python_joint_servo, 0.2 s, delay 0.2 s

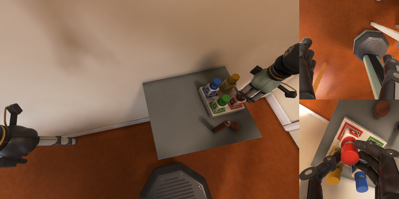R joints 124 64 -128 112 -74 10 11, 482 -367 147, 6 5 -100, -57 82 1, 28, tips 0 -23 145, 23 18 145, 0 24 146, -23 17 145. L joints -10 132 15 123 -65 34 -130, 411 380 278, 0 0 -100, 0 -100 0, 126, tips 0 76 145, 23 -74 147, 0 -74 147, -23 -74 147. Torso joints 692. Base. Camera 295 65 707, 41 -4 -91, -22 -97 -6
right.servo_j([2.157, 1.116, -2.229, 1.960, -1.285, 0.171, 0.192])
right.gripper.move(0.028)
right.move_thumb(0.000, -0.023, 0.145)
right.move_index(0.023, 0.018, 0.145)
right.move_middle(0.000, 0.024, 0.146)
right.move_ring(-0.023, 0.017, 0.145)
left.servo_j([-0.175, 2.301, 0.256, 2.150, -1.141, 0.594, -2.266])
left.gripper.move(0.126)
left.move_thumb(0.000, 0.076, 0.145)
left.move_index(0.023, -0.074, 0.147)
left.move_middle(0.000, -0.074, 0.147)
left.move_ring(-0.023, -0.074, 0.147)
torso.move(0.692)
base.move(0.000, 0.000, 0.000)

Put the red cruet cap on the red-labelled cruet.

right.servo_j([2.116, 1.108, -2.172, 1.988, -1.331, 0.113, 1.134])
right.gripper.move(0.014)
right.move_thumb(0.000, -0.016, 0.142)
right.move_index(0.023, 0.017, 0.145)
right.move_middle(0.000, 0.015, 0.145)
right.move_ring(-0.023, 0.018, 0.145)
left.servo_j([-0.174, 2.302, 0.257, 2.149, -1.141, 0.596, -2.266])
